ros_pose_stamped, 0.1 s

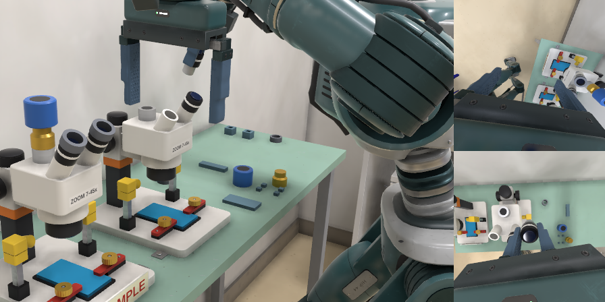R 395 -83 318, 37 -16 -91, -18 -98 10, 31. L 329 366 351, 1 0 -100, 94 -35 1, 110. Base. Camera 175 1018 541, 12 -93 -35, -99 -15 4
right_pose: {position: {x: 0.3947, y: -0.0828, z: 0.3177}, orientation: {x: 0.975, y: -0.081, z: 0.197, w: 0.066}}
right_gripper: {position: 0.0314}
left_pose: {position: {x: 0.3290, y: 0.3656, z: 0.3513}, orientation: {x: 0.822, y: 0.570, z: 0.002, w: 0.003}}
left_gripper: {position: 0.1100}
base: {forward: 0.0000, left: 0.0000, turn_left: 0.000}

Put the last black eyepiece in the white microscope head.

right_pose: {position: {x: 0.3944, y: -0.0286, z: 0.3135}, orientation: {x: 0.973, y: -0.007, z: 0.215, w: 0.083}}
right_gripper: {position: 0.0003}
left_pose: {position: {x: 0.3290, y: 0.3661, z: 0.3512}, orientation: {x: 0.822, y: 0.570, z: 0.001, w: 0.004}}
